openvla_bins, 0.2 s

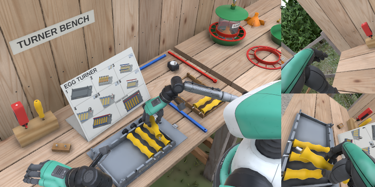R 56 132 1320, 0 71 70, -96 20 -20, 17, tips 15 30 124, 24 62 126, 6 62 125, -10 43 56, -22 42 51. L -272 261 879, -42 55 73, 84 54 8, 96, tips 15 12 123, 21 -106 124, 4 -106 125, -13 -107 122, -28 -104 102. Base. Camera 1123, 1 -72 -70

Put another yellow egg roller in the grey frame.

102 150 112 129 105 106 7 128 128 128 128 128 128 128 128 128 128 128 128 128 128 128 128 128 128 128 128 128 255 128 128 128 128 128 128 128 128 128 128 128 128 128 128 128 128 128 128
